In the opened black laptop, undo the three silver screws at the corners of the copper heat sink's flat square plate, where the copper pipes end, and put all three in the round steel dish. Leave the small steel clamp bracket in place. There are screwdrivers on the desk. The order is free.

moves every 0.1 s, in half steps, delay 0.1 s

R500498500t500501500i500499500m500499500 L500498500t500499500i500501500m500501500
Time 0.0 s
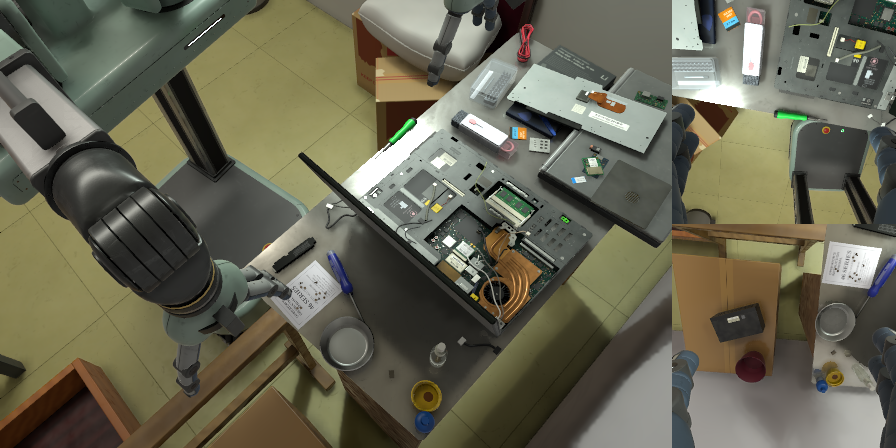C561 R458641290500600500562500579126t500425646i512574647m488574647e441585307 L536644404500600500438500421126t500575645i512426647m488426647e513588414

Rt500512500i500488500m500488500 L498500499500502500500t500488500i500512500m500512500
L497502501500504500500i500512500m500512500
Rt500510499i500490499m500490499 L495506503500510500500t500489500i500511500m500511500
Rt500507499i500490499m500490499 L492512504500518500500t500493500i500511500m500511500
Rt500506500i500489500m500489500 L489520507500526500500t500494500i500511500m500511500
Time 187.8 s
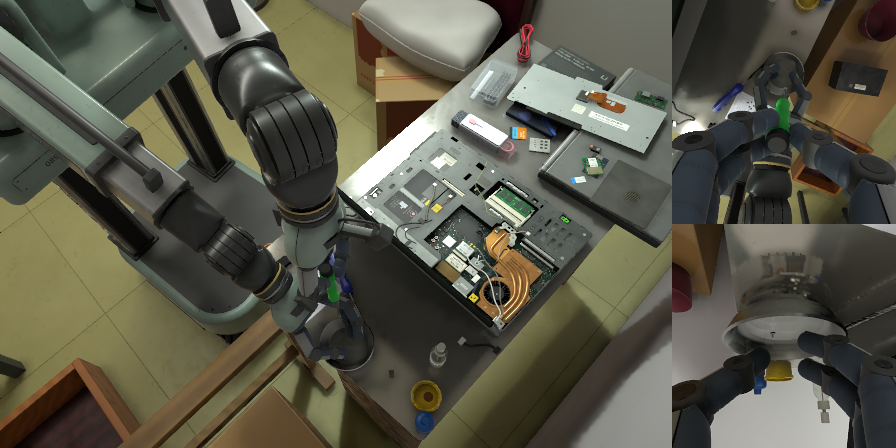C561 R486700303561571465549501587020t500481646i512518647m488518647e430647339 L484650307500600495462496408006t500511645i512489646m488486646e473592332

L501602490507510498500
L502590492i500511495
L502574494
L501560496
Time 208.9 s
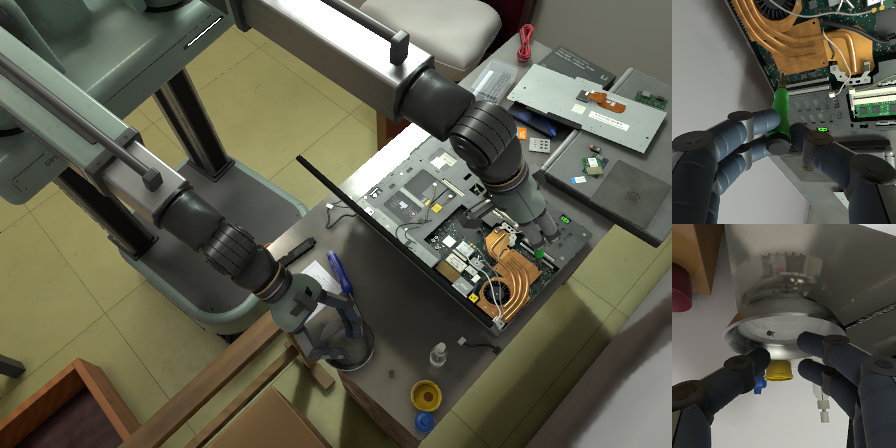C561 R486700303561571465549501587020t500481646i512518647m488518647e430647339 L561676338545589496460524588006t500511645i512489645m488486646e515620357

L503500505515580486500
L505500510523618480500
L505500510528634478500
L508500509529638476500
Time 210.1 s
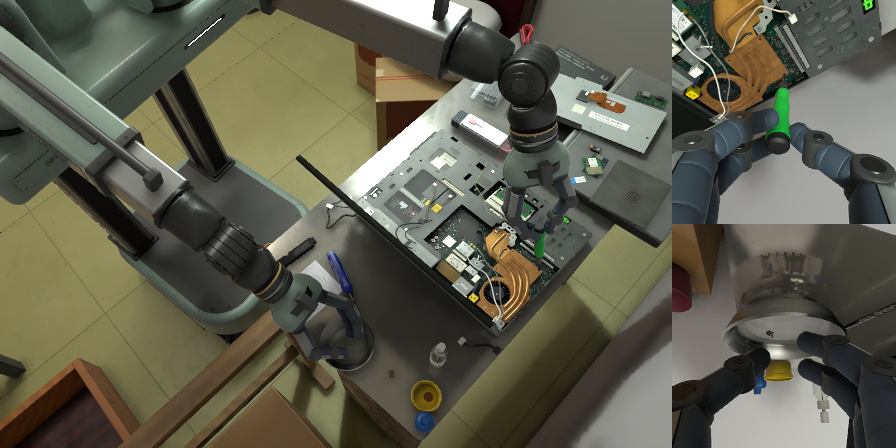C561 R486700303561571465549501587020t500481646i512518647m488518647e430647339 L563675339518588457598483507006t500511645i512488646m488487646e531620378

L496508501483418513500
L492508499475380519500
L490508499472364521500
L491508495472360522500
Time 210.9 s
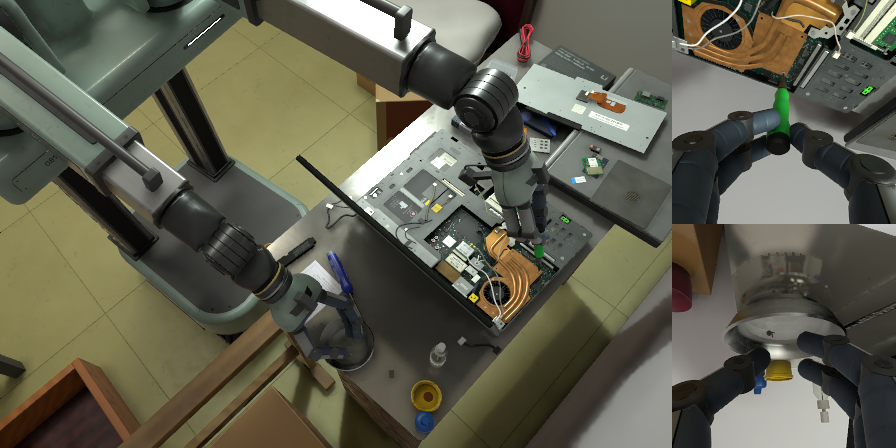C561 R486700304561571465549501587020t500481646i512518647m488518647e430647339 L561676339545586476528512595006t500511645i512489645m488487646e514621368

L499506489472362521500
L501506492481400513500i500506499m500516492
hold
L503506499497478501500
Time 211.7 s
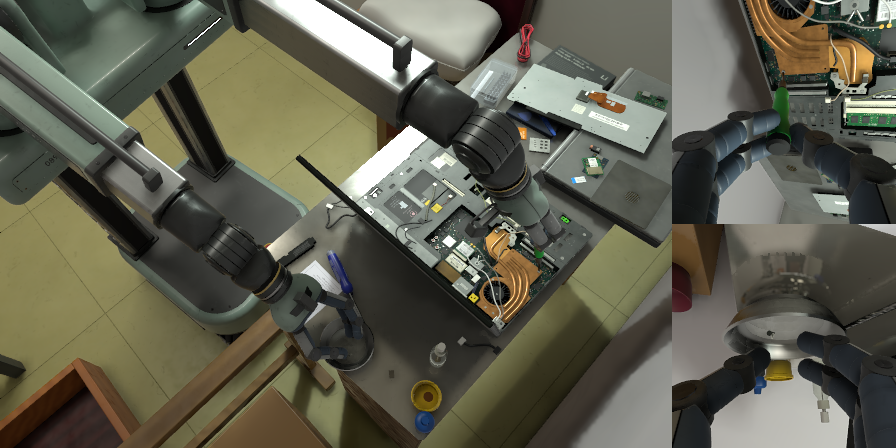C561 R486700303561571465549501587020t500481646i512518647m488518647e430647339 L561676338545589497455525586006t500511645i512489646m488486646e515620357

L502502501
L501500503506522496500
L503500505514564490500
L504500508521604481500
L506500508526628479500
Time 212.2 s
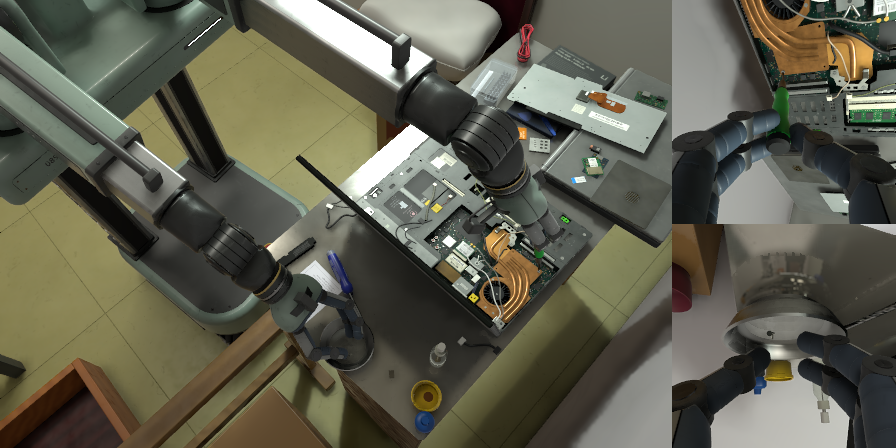C561 R486700303561571465549501587020t500481646i512518647m488518647e430647339 L561676338546589492473522594006t500511645i512489646m488486646e514620362

L508500509527636475500
L508500507529638476500
L511500506527640475500
L510498503529640476500
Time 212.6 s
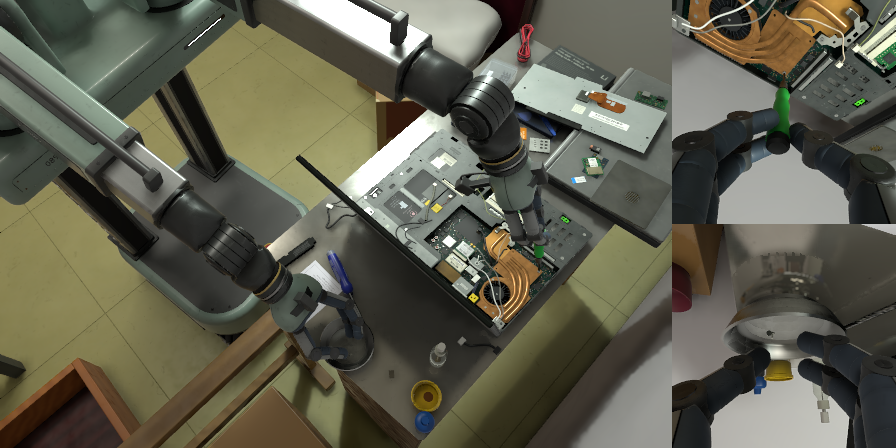C561 R486700303561571465549501587020t500481646i512518647m488518647e430647339 L561676339542586471548507587006t500511645i512488646m488487646e518621373

L512498502527640475500
L511498497527640475500
L509500497521618480500
L506504496514576488500
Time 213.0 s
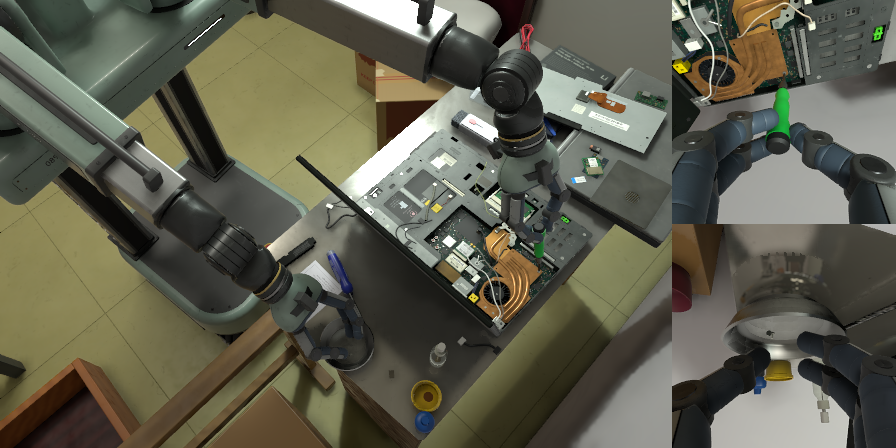C561 R486700303561571465549501587020t500481646i512518647m488518647e430647339 L563675339524588458595487527006t500511645i512488646m488487646e529620379

L501508496503512499500
L496508499489446509500
L494508500478398516500
L492508499473372519500
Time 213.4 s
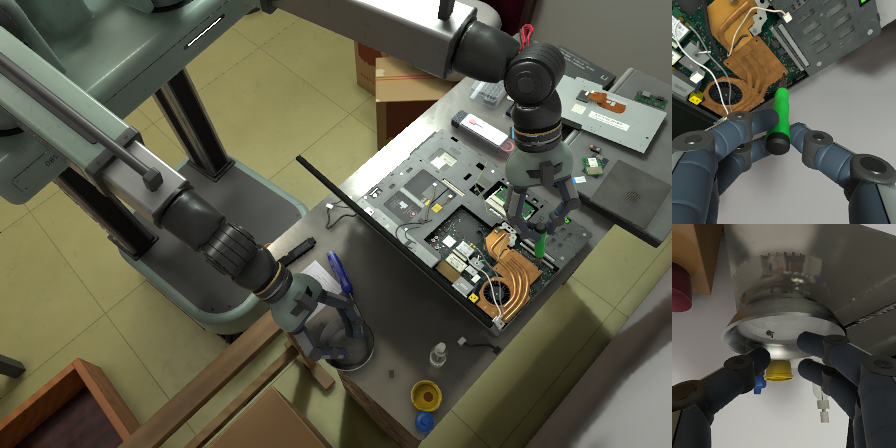C561 R486700304561571465549501587020t500481646i512518647m488518647e430647339 L563675339525587458594488531006t500511645i512488646m488487646e527620378

L490508497472362521500
L491508495472360522500
L492508493470360522500
L494506492470358520500
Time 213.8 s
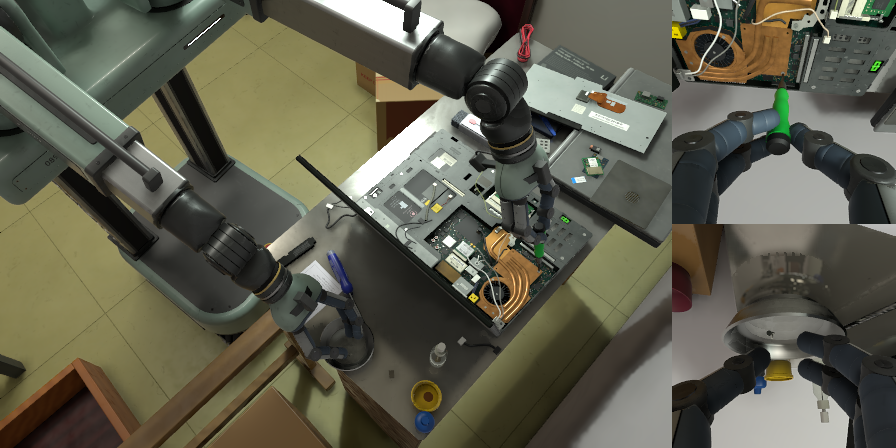C561 R486700304561571465549501587020t500481646i512518647m488518647e430647339 L562676339540586469554505584006t500511645i512489646m488486646e517621372

L495506490470358520500
L497506489472358521500
L501504492476382515500
L499500496486424510500
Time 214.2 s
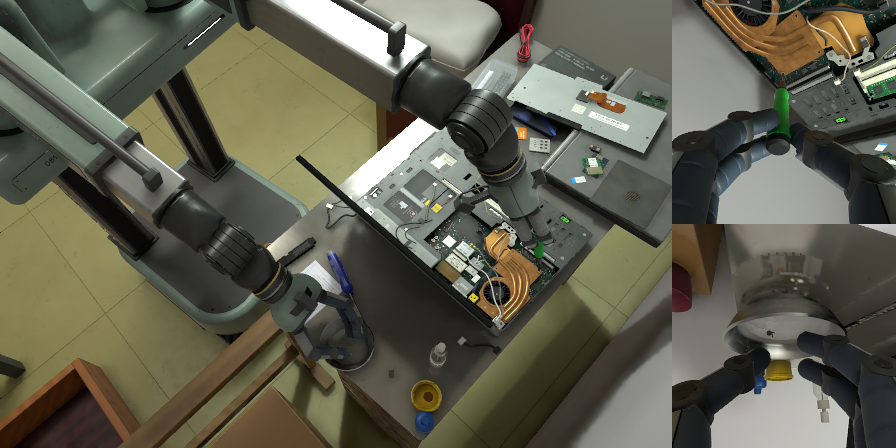C561 R486700303561571465549501587020t500481646i512518647m488518647e430647339 L561676338546588490478522595006t500511645i512489646m488486646e515620360

L502498501498486499500
L503500505511552491500
L504500508520600483500
L505500510526626479500
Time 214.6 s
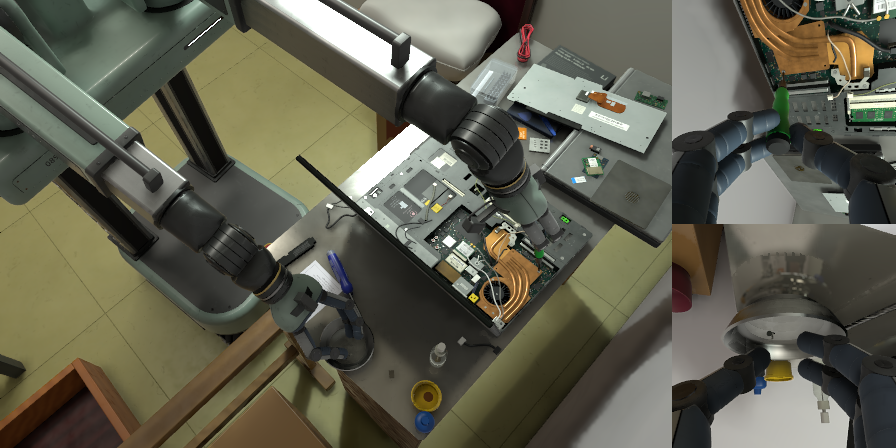C561 R486700303561571465549501587020t500481646i512518647m488518647e430647339 L561676338546588491474523594006t500511645i512489646m488486646e514620362

L508500509529636476500
L508500507529638476500
L509498505527638475500
L510498501527640475500
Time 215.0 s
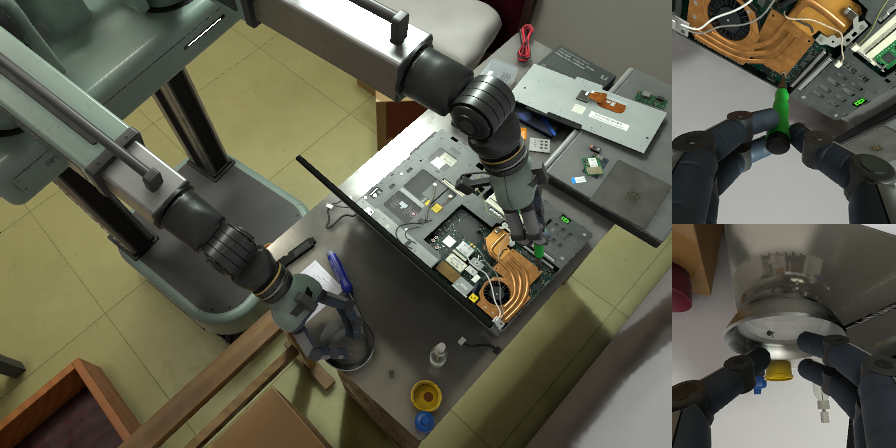C561 R486700303561571465549501587020t500481646i512518647m488518647e430647339 L562676339541586471549506587006t500511645i512488646m488487646e518621374

L511498499527640475500
L511498497527640475500
L508500496523616480500
L506504496514576488500
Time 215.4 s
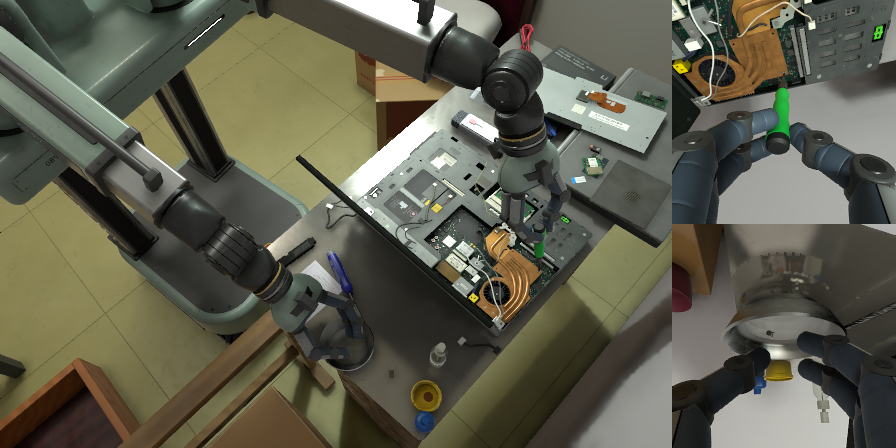C561 R486700303561571465549501587020t500481646i512518647m488518647e430647339 L563675339524588458595487527006t500511645i512488646m488487646e529620378

L501506498501512498500
L498508499489446509500
L494508500478398516500
L490508499475372519500
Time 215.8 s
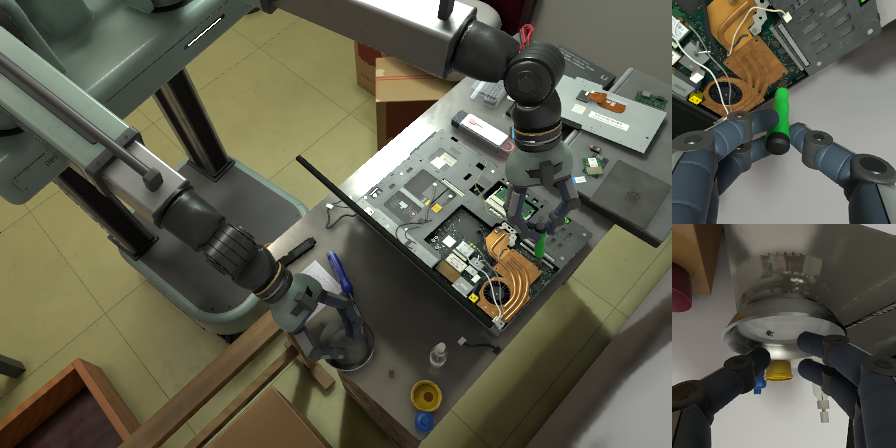C561 R486700304561571465549501587020t500481646i512518647m488518647e430647339 L563675339522588457596487523006t500511645i512488646m488487646e527620378

L490508497472362521500
L491508495472360522500
L492506493470358522500
L494506492470358520500
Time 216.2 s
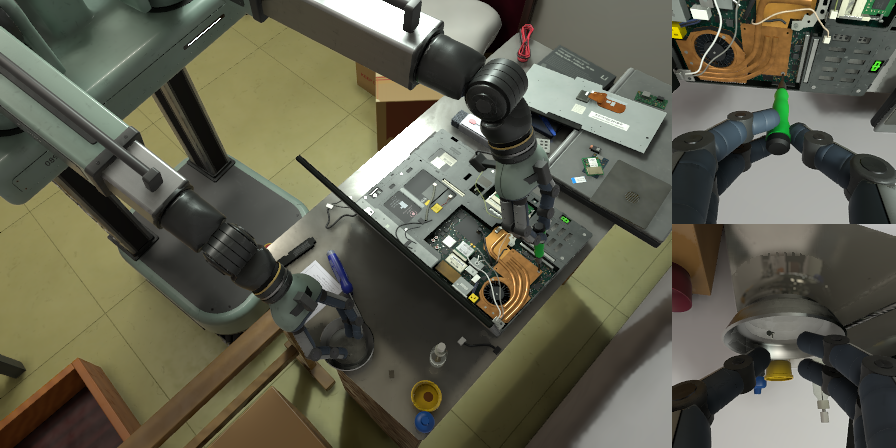C561 R486700304561571465549501587020t500481646i512518647m488518647e430647339 L562676339540586469554505584006t500511645i512489646m488486646e517621372

L495506490470358520500
L497506491472358521500
L501504492476382515500
L502504494486424510500
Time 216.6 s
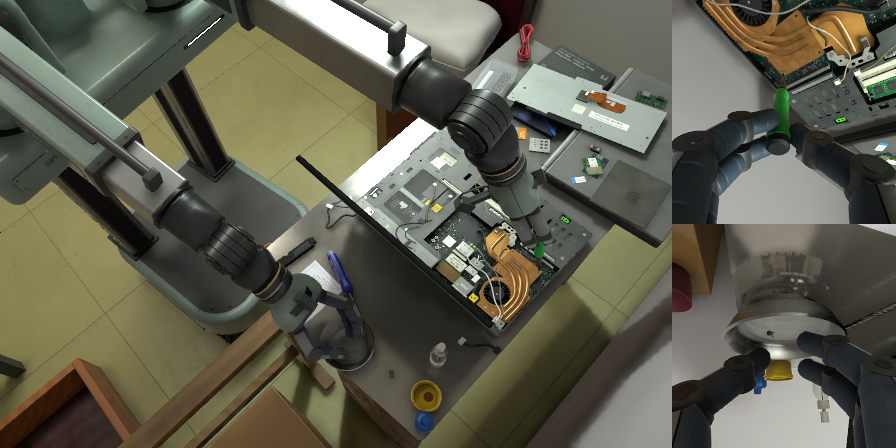C561 R486700304561571465549501587020t500481646i512518647m488518647e430647339 L561676338546588490478522595006t500511645i512489646m488486646e515620360

hold
hold
L502506501501494498500
hold
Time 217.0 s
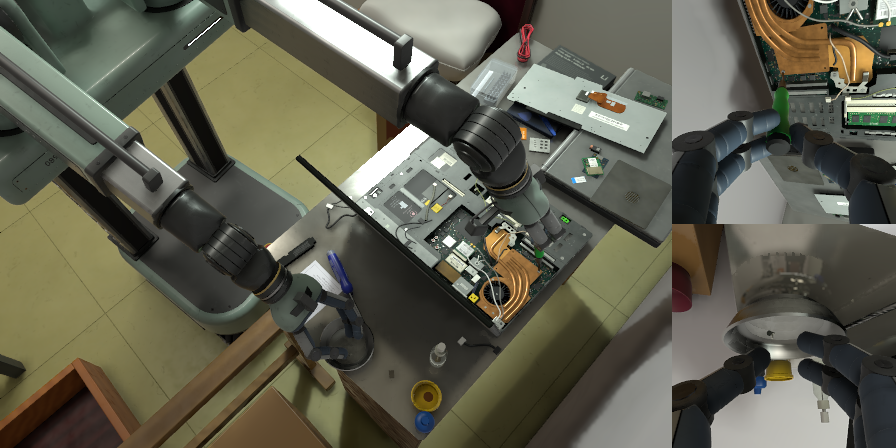C561 R486700303561571465549501587020t500481646i512518647m488518647e430647339 L561676338544590497456525586006t500511645i512489646m488486646e516620357

hold
hold
L503504499500498500500
L502500501502506501500
L503500503510540495500
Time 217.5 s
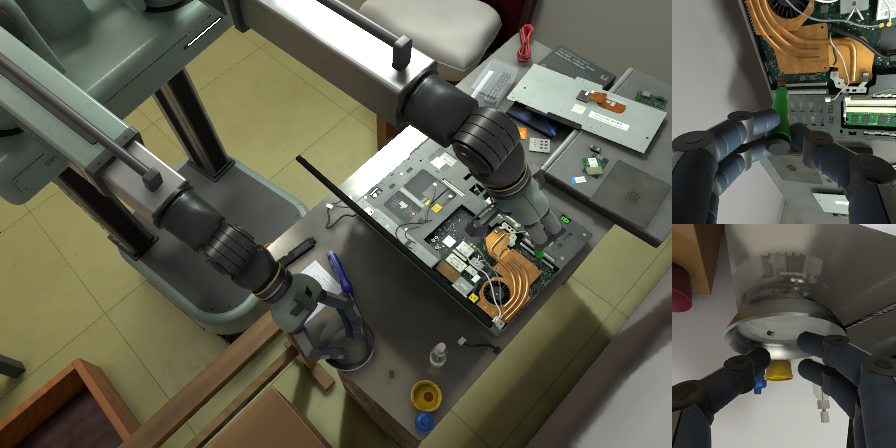C561 R486700303561571465549501587020t500481646i512518647m488518647e430647339 L561676338545589497456525586006t500511645i512489646m488486646e515620357

L504502506517582487500
L504502508523614480500
L506502508526626479500
L508502507526630477500
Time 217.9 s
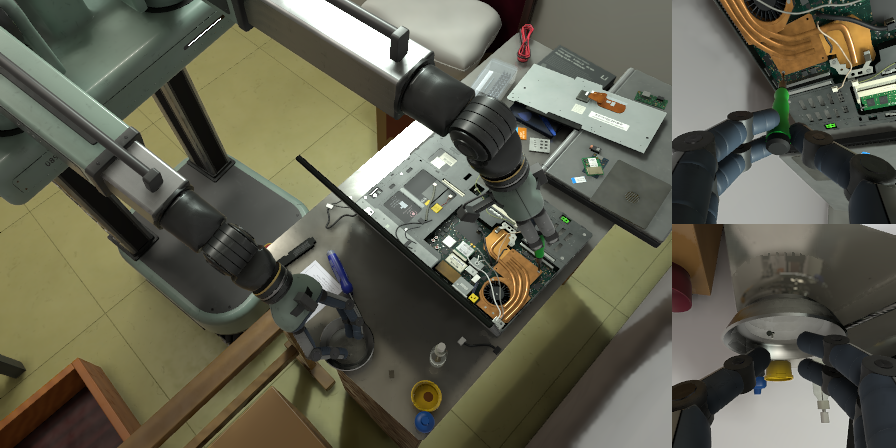C561 R486700303561571465549501587020t500481646i512518647m488518647e430647339 L561676339546588484499518598006t500511645i512488646m488487646e515621366

L509500505526632477500
L510500503526634477500
L510500501526634479500
L511500499526634479500i500508498
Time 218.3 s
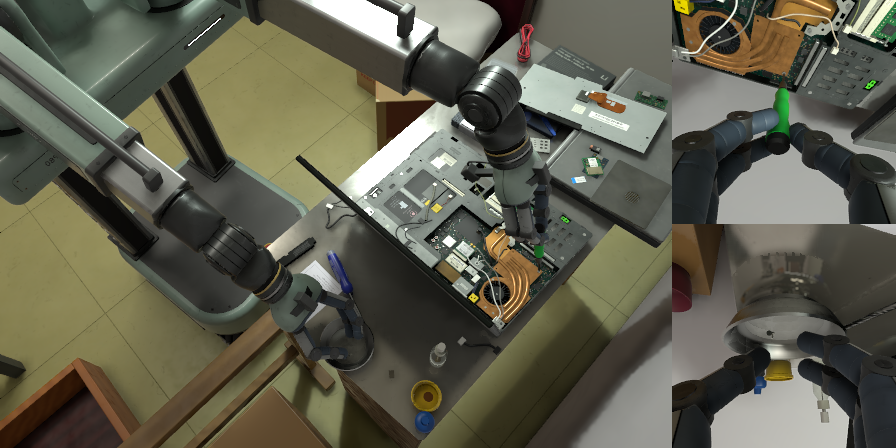C561 R486700303561571465549501587020t500481646i512518647m488518647e430647339 L562676339537586466568501573006t500511645i512488646m488487646e521621376

L509500499523626480500
L507504498516592484500
L503508497507546492500
L501510498496480501500
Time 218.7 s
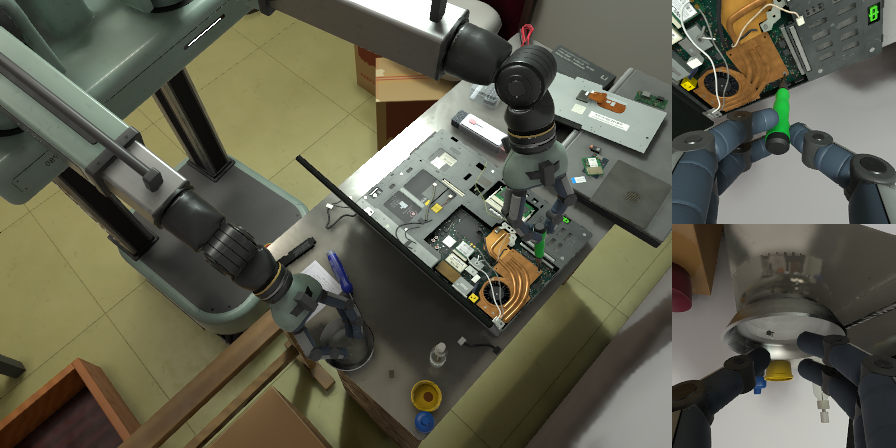C561 R486700304561571465549501587020t500481646i512518647m488518647e430647339 L563675339520588457597486518006t500511645i512488646m488487646e530620378

L496510499486428510500
L492510498480394517500
L492510498477380520500
L493510496475374519500
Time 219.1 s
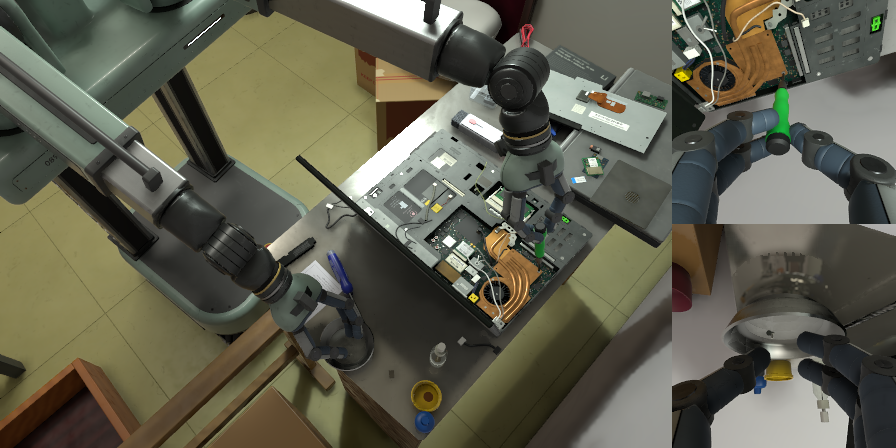C561 R486700304561570465549501587020t500481646i512518647m488518647e430647339 L563676339530587461585494552006t500511645i512488646m488487646e523621376

L494510494476372517500
L494508492476372517500
L494508492476372517500
L498508493476372517500
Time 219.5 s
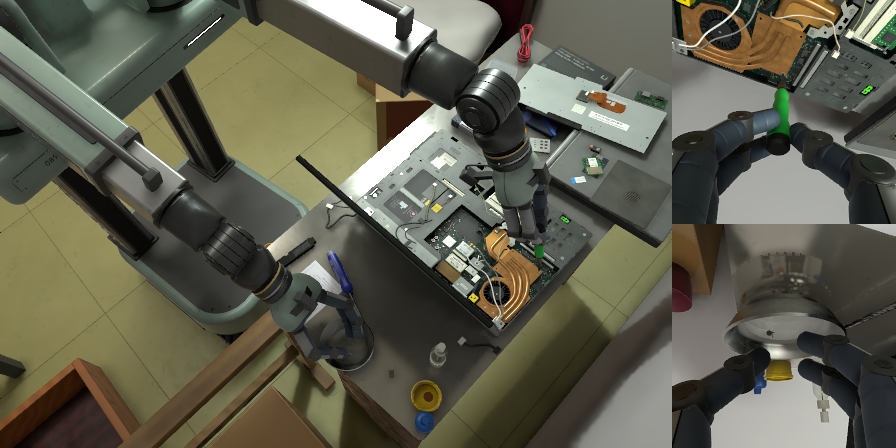C561 R486700304561570465549501587020t500481646i512518647m488518647e430647339 L562676339544587476530511595006t500511645i512489646m488487646e515621368

L499508491476378517500
L500508494484410512500
hold
L503508499
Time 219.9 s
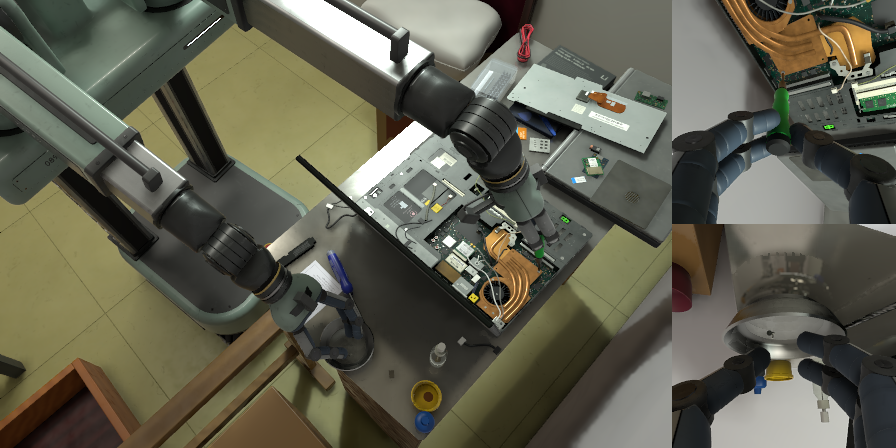C561 R486700303561570465549501587020t500481646i512518647m488518647e430647339 L561676338545589493470523593006t500511645i512489646m488487646e515620359

hold
L504508499500496500500
hold
hold
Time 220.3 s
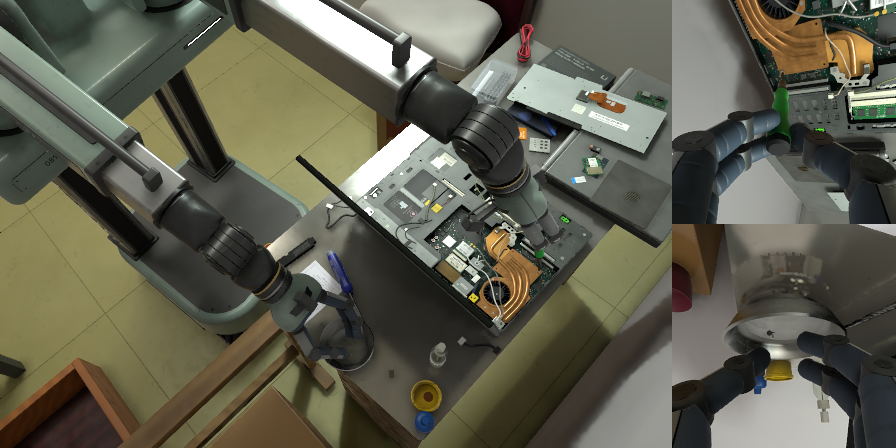C561 R486700304561570465549501587020t500481646i512518647m488518647e430647339 L561676338545589494465523591006t500511645i512489646m488487646e515620358

L501504503501500498500
L499502504503508497500
L501500504509542492500
L503500505517580487500
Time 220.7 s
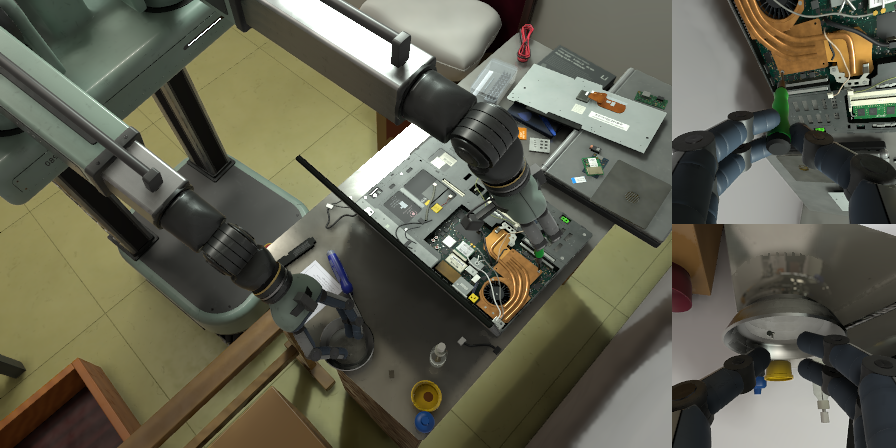C561 R486700303561571465549501587020t500481646i512518647m488518647e430647339 L561676338545589493471522593006t500511645i512489646m488487646e515620360

L504500508523610482500
L506500508526622479500
L506500506526626477500
L509500505526628477500
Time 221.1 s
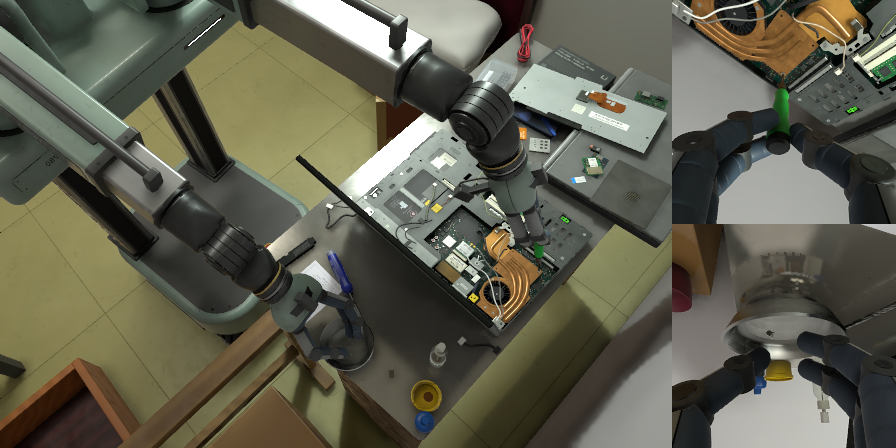C561 R486700303561571465549501587020t500481646i512518647m488518647e430647339 L561676339543587475535509593006t500511645i512488646m488487646e516621370

L510500503526628479500
L510498501526628479500
L509498499524628478500
L509500499523622480500
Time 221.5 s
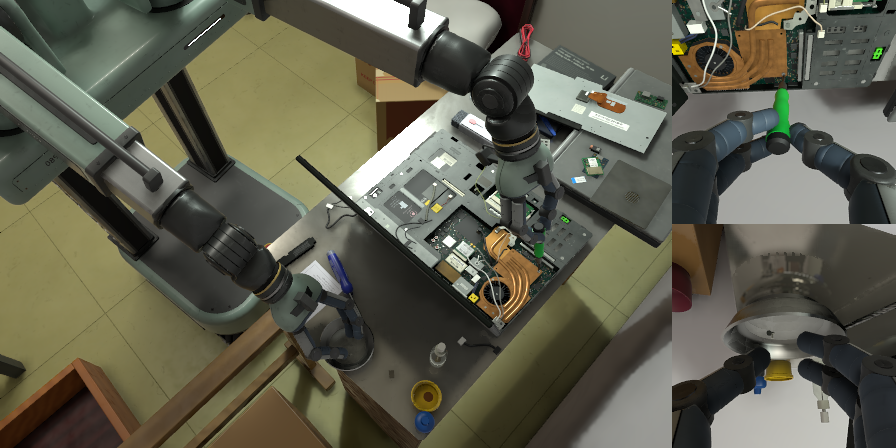C561 R486700303561571465549501587020t500481646i512518647m488518647e430647339 L562675339529587460588491546006t500511645i512488646m488487646e524621377

L507504498516590484500
L503508497509544492500
L499510497495478503500
L496510499486424512500
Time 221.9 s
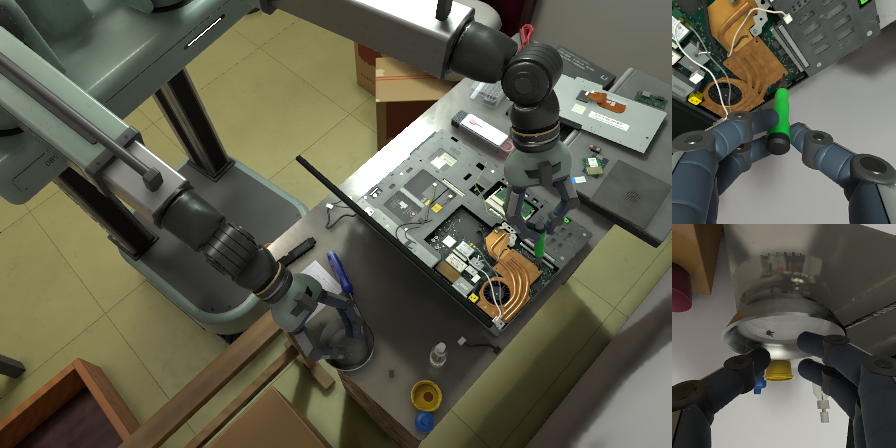C561 R486700304561571465549501587020t500481646i512518647m488518647e430647339 L563675339520588458598484514006t500511645i512488646m488487646e530620378

L494510498477388518500
L492510498475374519500
L491510495472370521500
L494510494472368521500
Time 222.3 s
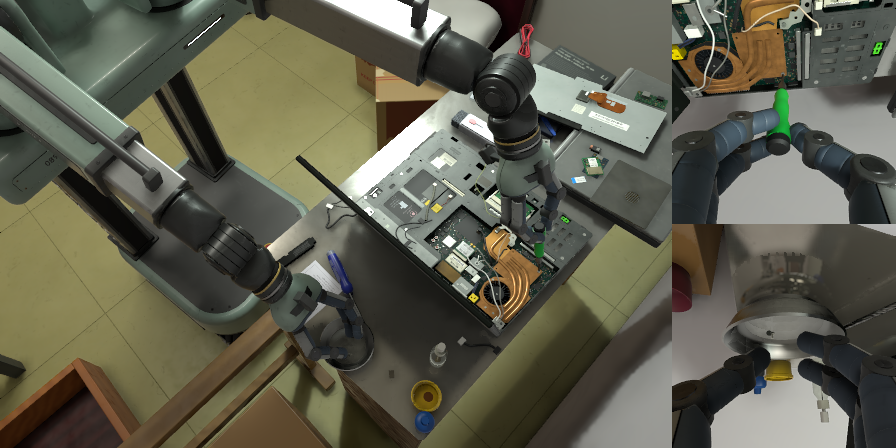C561 R486700304561571465549501587020t500481646i512518647m488518647e430647339 L562676339537586465570499572006t500511645i512489646m488487646e520621375

L494508492472368521500
L496508492473366519500
L497508491473366519500
L499508491476374517500
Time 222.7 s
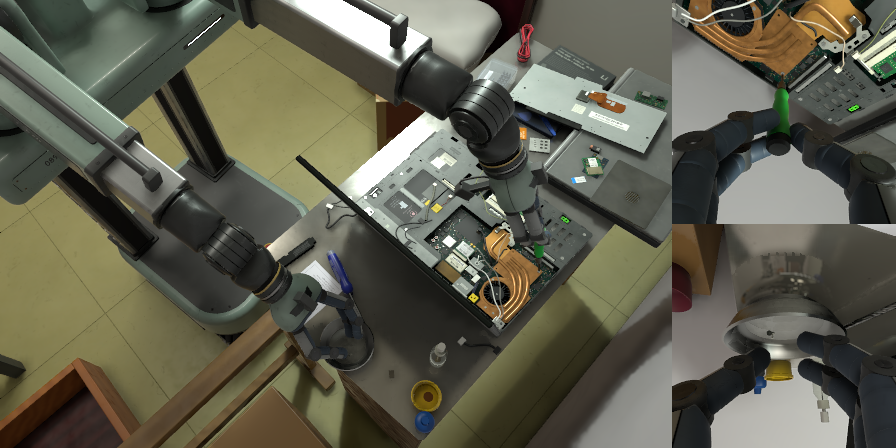C561 R486700304561570465549501587020t500481646i512518647m488518647e430647339 L561676339546587483503517598006t500511645i512489646m488487646e514621365

L500508494483408513500
L501508496491448508500
L503508499
Lt500484493m500515494
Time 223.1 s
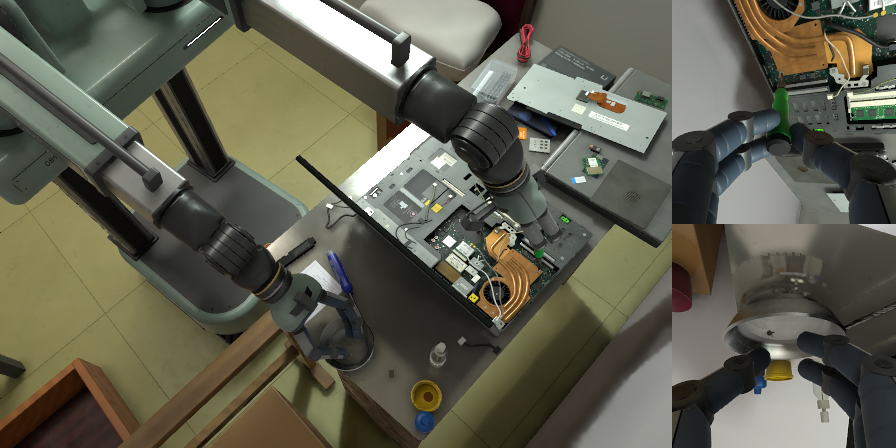C561 R486700304561570465549501587020t500481646i512518647m488518647e430647339 L561676338545589495464524590006t500511645i512489646m488487646e515620358

hold
hold
L502502501501500498500
L499498502501508496500
L501498504509546490500
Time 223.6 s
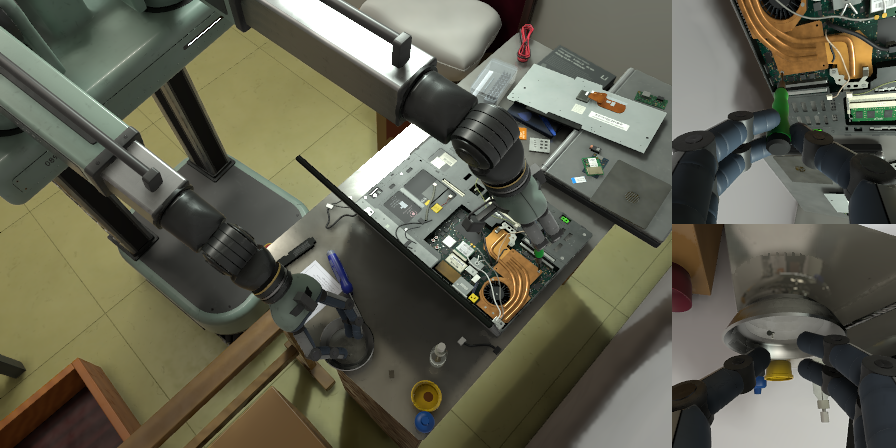C561 R486700303561571465549501587020t500481646i512518647m488518647e430647339 L561676338545589494465524590006t500511645i512489646m488486646e515620359

L503498505518586485500
L504498508526618479500
L506498508529632476500
L506498506529636476500
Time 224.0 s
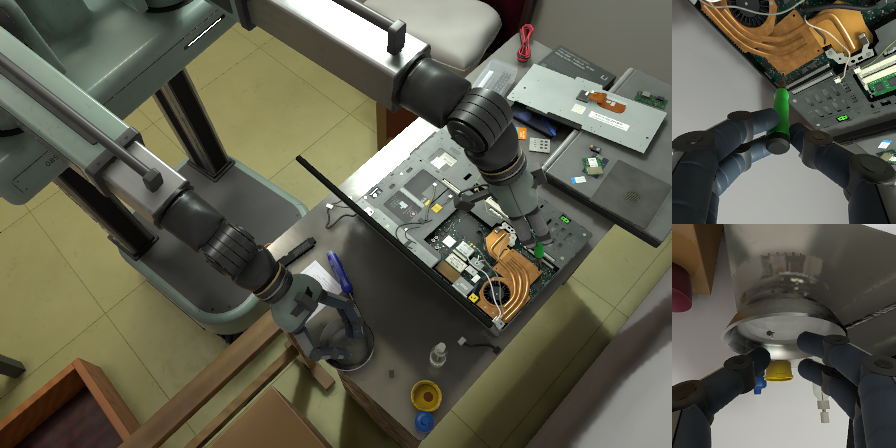C561 R486700303561571465549501587020t500481646i512518647m488518647e430647339 L561676339545587479520513597006t500511645i512488646m488486646e514621368

L509496505529636474500i500509497
L510496503529638476500
L510496501529638474500
L509496499529638476500
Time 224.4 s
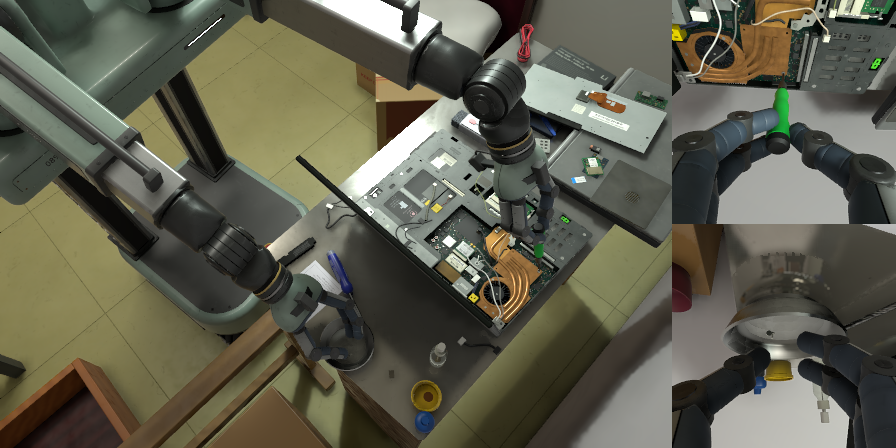C561 R486700303561571465549501587020t500481646i512518647m488518647e430647339 L562675339533586462583493555006t500511645i512488646m488486646e522621377

L508498496526632477500
L506502496518596483500
L503506497509546492500
L498508499494474504500
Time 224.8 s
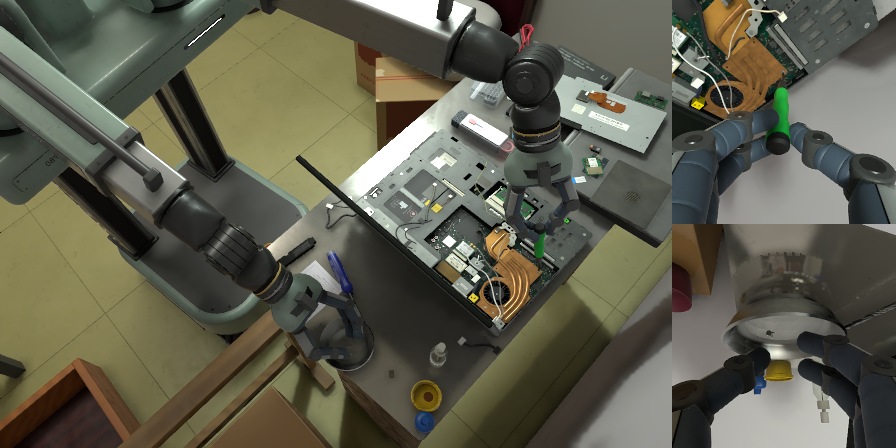C561 R486700303561571465549501587020t500481646i512518647m488518647e430647339 L563675339517589457598480499006t500511645i512488646m488487646e531620378

L496508501483416513500
L494508500473376519500
L492508499470360522500
L490508497467356523500
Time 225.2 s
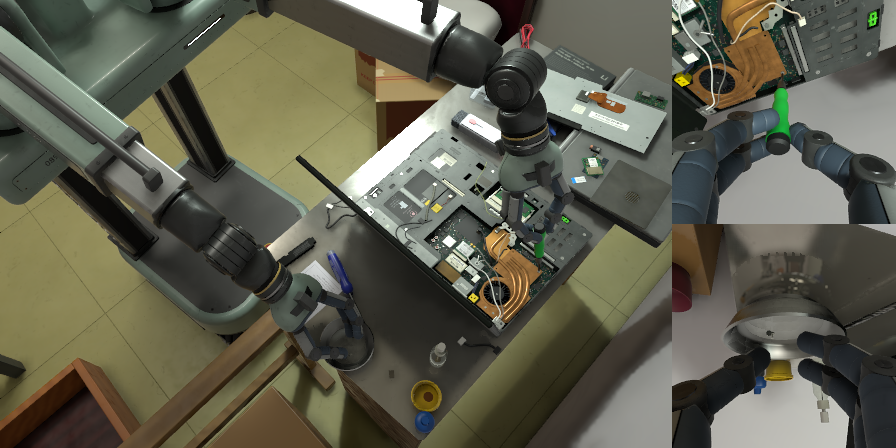C561 R486700304561571465549501587020t500481646i512518647m488518647e430647339 L562676339532586461585492552006t500511645i512489646m488486646e522621377

L491508495467354523500
L492506493467354523500
L494506492469352524500
L497506491469352524500
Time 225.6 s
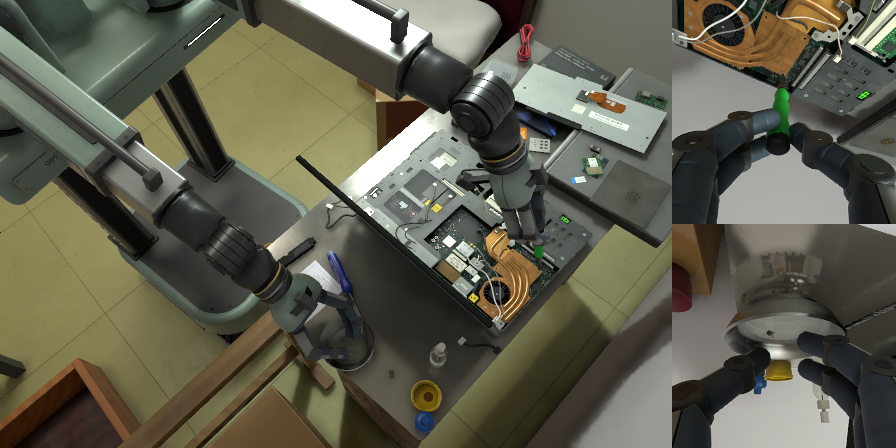C561 R486700304561571465549501587020t500481646i512518647m488518647e430647339 L561676339545587479520513597006t500511645i512489646m488486646e514621368

L499506491470360522500
L500504494479398514500
L501506496489442507500
L503506499
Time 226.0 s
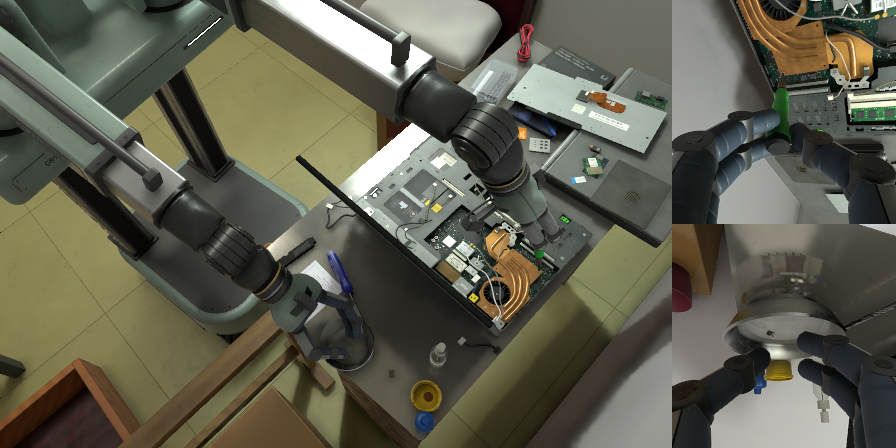C561 R486700303561571465549501587020t500481646i512518647m488518647e430647339 L561676338545589496458525587006t500511645i512489646m488486646e515620358

hold
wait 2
L500502500
L499498502501506498500
L501498504509544492500
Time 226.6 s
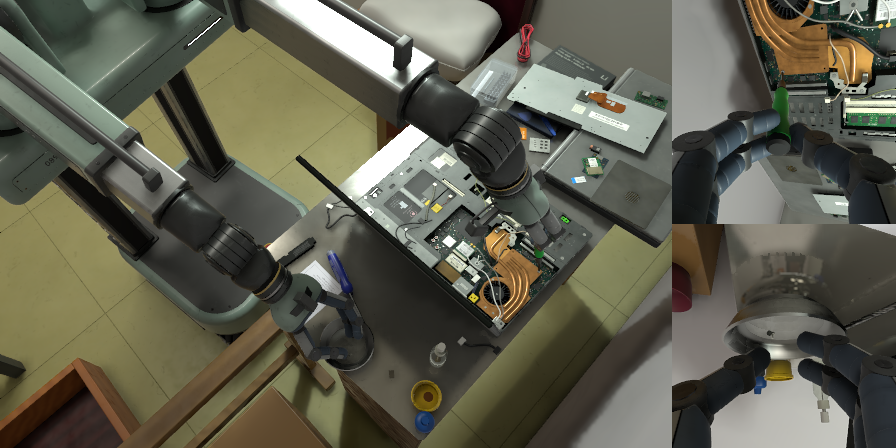C561 R486700303561571465549501587020t500481646i512518647m488518647e430647339 L561676338544590497456525586006t500511645i512489646m488486646e515620357

L502498507518588485500
L504498508526622479500
L506498508529638476500
L508496507531642474500
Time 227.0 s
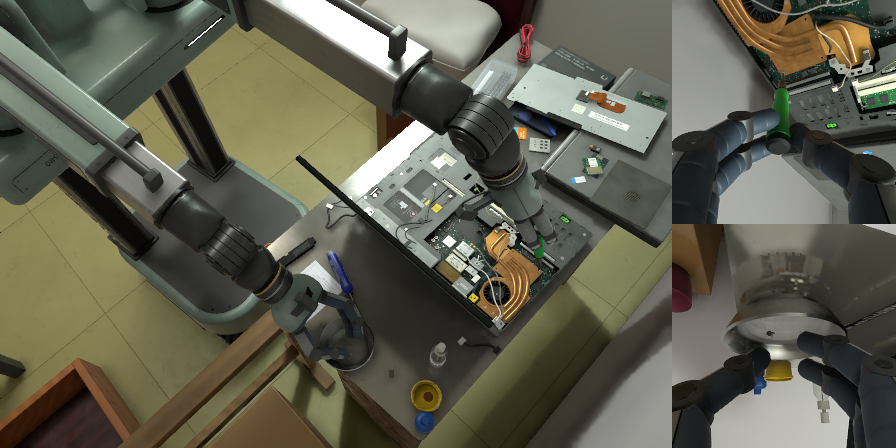C561 R486700303561571465549501587020t500481646i512518647m488518647e430647339 L561676339546587483503518598006t500511646i512488646m488486646e514621367

L509496505532644472500
L508496502532644472500
L508496502529646474500
L509496499529646474500
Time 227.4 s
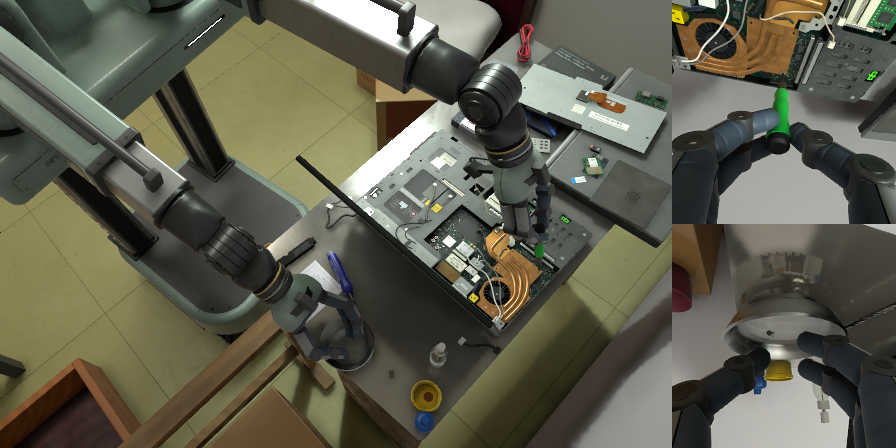C561 R486700303561571465549501587020t500481646i512518647m488518647e430647339 L562675339536586464575496566006t500511645i512488646m488486646e521621376

L509496499529638476500
L505496497521600481500
L501498498511556491500
L500498500503522497500
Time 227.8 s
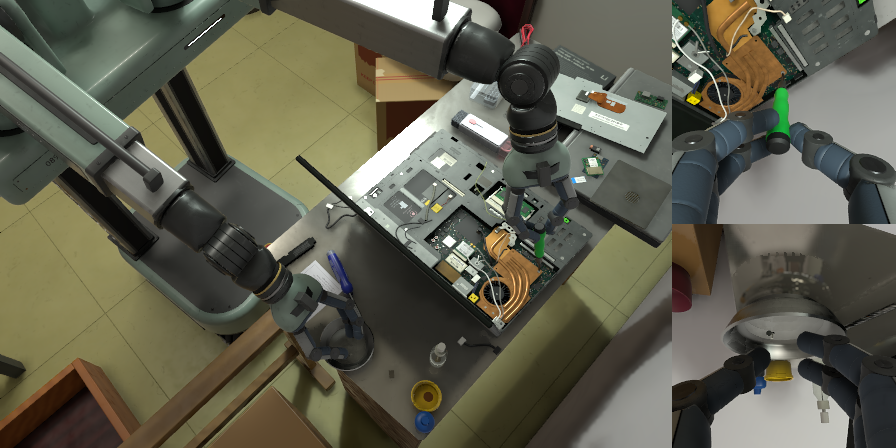C561 R486700303561571465549501587020t500481646i512518647m488518647e430647339 L563675339518589458598480501006t500511645i512488646m488486646e531619378

L500498500
hold
hold
L501504498
L501508498497492501500
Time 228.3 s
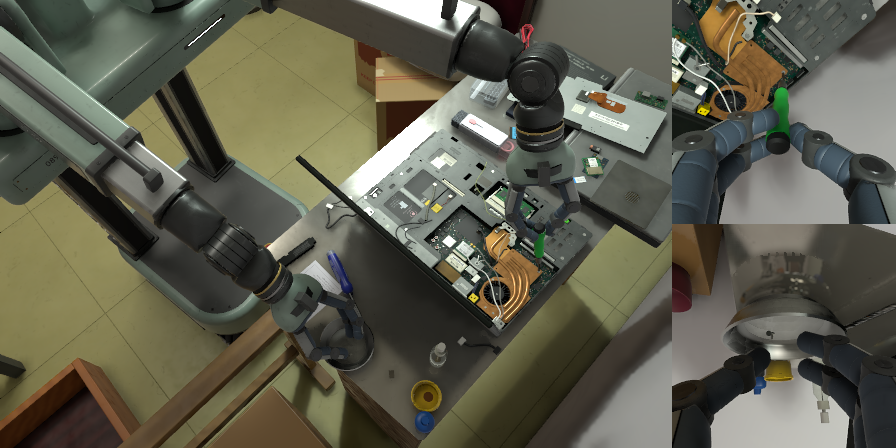C561 R486700303561571465549501587020t500481646i512518647m488518647e430647339 L563675339516589457598480495006t500511645i512488646m488486646e532619378

L498508499489454507500
L496508501481410515500
L494508500472376521500
L492508499469360524500
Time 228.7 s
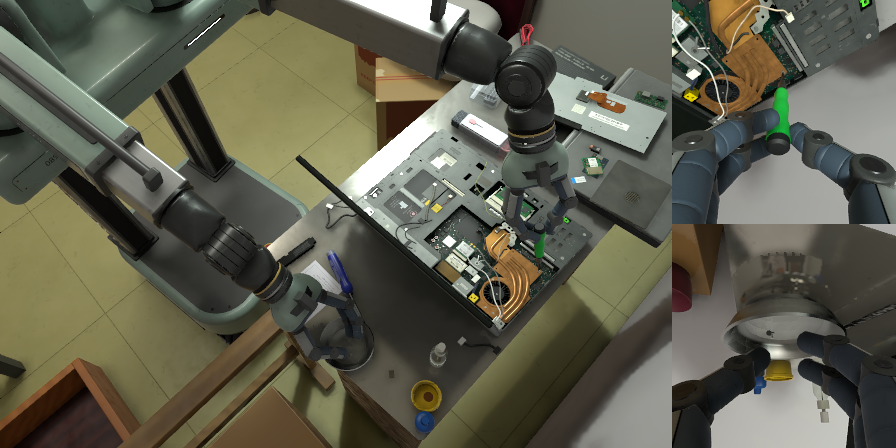C561 R486700304561571465549501587020t500481646i512518647m488518647e430647339 L563675339527587459593487534006t500511646i512489646m488486646e525621378

L490508497469356526500
L493508496467354525500
L494506494467354523500
L494506492469354524500
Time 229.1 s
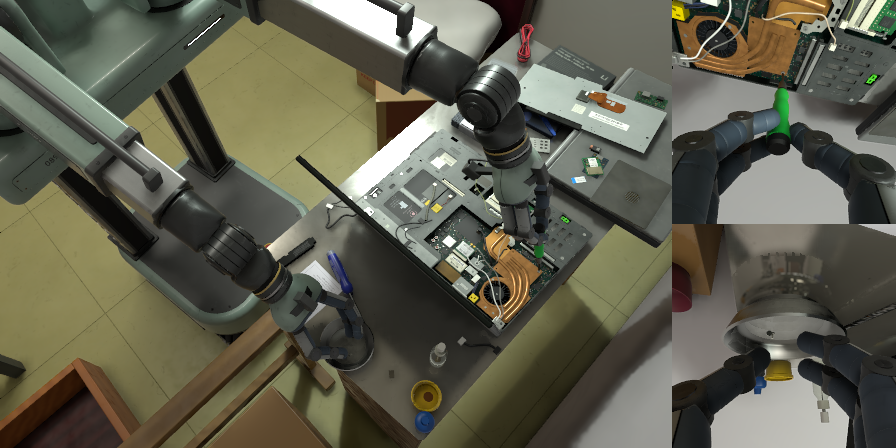C561 R486700304561571465549501587020t500481646i512518647m488518647e430647339 L561676339544586473539509591006t500511646i512489646m488486646e516621371

L497506491469354524500
L499506491470360522500
L500506494478398516500
L501506498489442509500
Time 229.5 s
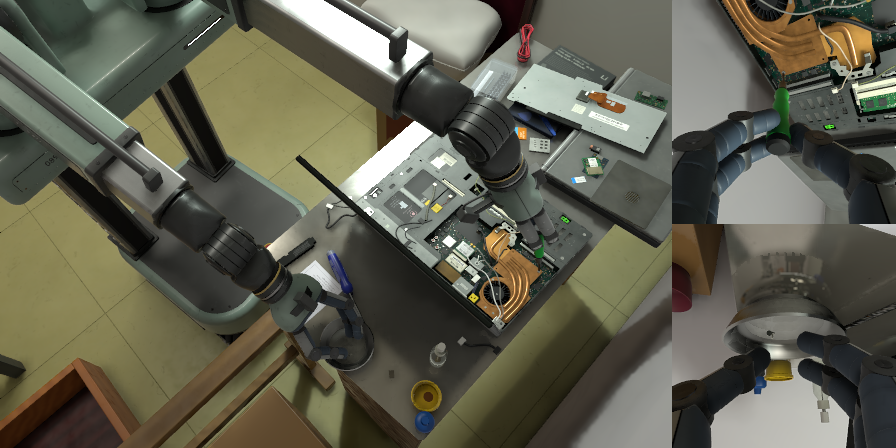C561 R486700303561571465549501587020t500481646i512518647m488518647e430647339 L561676338545589494464525590006t500511645i512489646m488486646e515620359

hold
hold
L503506499
hold
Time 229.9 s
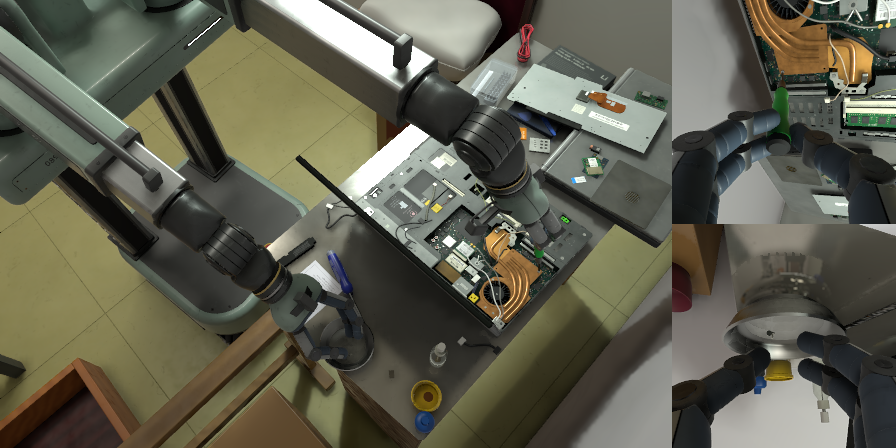C561 R486700303561571465549501587020t500481646i512518647m488518647e430647339 L561676338544590496456525586006t500511646i512489646m488486646e515620358

L503504499
L502498501
L501496503505522497500
L503498505514566490500
L502498507523608482500
L503498509529632476500t500486493i500506498m500513494
